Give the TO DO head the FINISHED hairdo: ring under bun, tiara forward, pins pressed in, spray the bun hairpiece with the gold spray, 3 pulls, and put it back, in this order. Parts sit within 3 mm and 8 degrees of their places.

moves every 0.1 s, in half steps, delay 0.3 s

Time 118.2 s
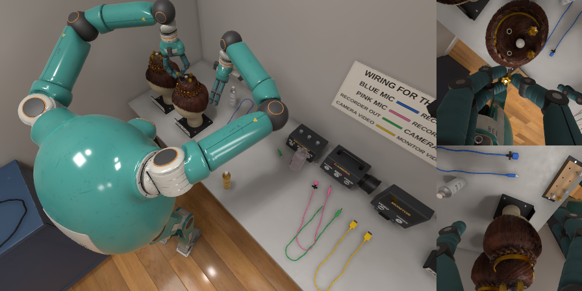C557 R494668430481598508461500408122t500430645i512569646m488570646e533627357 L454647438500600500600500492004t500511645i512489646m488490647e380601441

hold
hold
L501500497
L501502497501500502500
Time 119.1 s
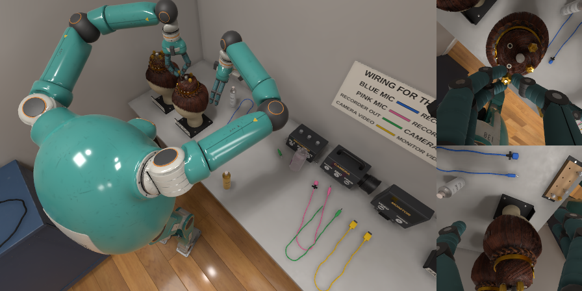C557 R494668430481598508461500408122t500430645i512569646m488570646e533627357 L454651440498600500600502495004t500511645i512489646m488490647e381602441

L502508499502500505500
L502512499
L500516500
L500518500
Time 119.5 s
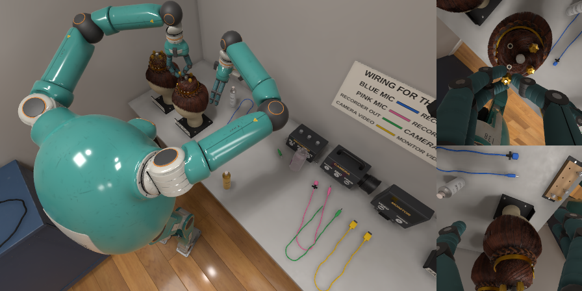C557 R494668430481598508461500408122t500430645i512569646m488570646e533627357 L454652440493600502600508495004t500511645i512489646m488490647e385602440

L501514502
hold
hold
hold
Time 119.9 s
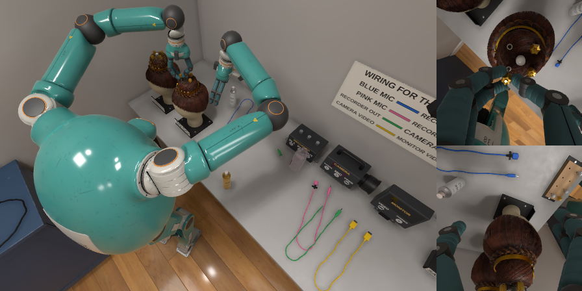C557 R494668430481598508461500408122t500430645i512569646m488570646e533627357 L455655440492600503600508495004t500511645i512489646m488490647e385604440

L499502498t500494497i500505498m500505498
L500504500t500492497i500507498m500507498
L500508500
L500512500t500492497i500506498
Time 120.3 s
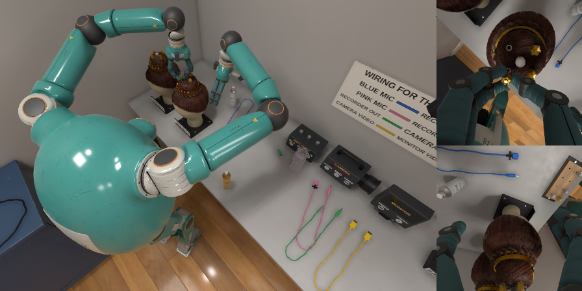C557 R494668430481598508461500408122t500430645i512569646m488570646e533627357 L455656440492600503600508495004t500510645i512489646m488490647e385604440

hold
hold
hold
Lm500506497
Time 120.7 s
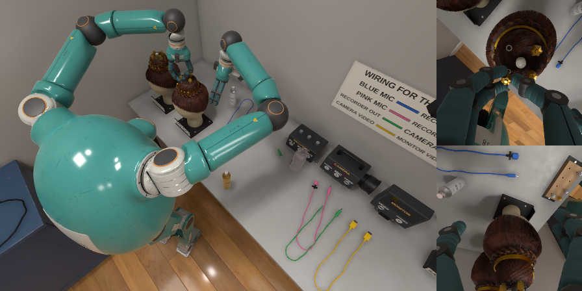C557 R494668430481598508461500408122t500430645i512569646m488570646e533627357 L455657440492600503600508495003t500510645i512490646m488491647e385605441

Lt500496498i500502499m500503498
Lt500504499i500497499m500496499
Lt500509500i500493500m500492500
Lt500509500i500493500m500491500
Lt500507501i500493501m500491501
Lt500503501i500496501m500495501
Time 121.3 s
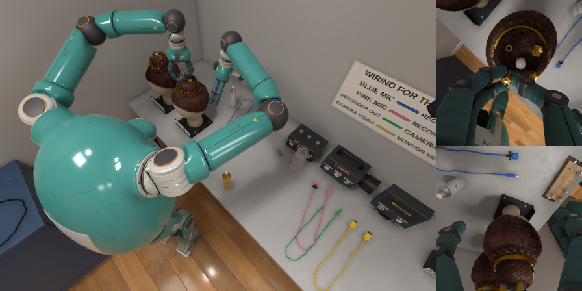C557 R494668430481598508461500408122t500430645i512569646m488570646e533627357 L455658440492600503600508495006t500512645i512488646m488490646e385605441

Li500499500m500499500
hold
Li500501500
L500496500m500501500
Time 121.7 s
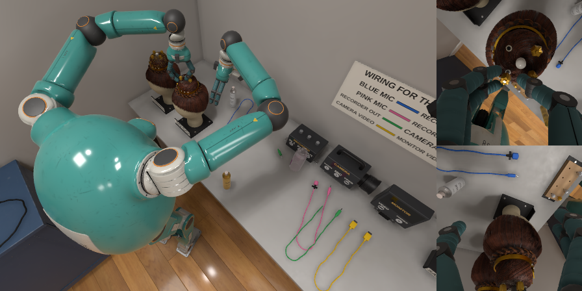C557 R494668430481598508461500408122t500430645i512569646m488570646e533627357 L455658440492600503600508495021t500519646i512481646m488481647e385605441

L498478501497500493500
L498462501495500485500
L498470501496500486500
hold
L500500500
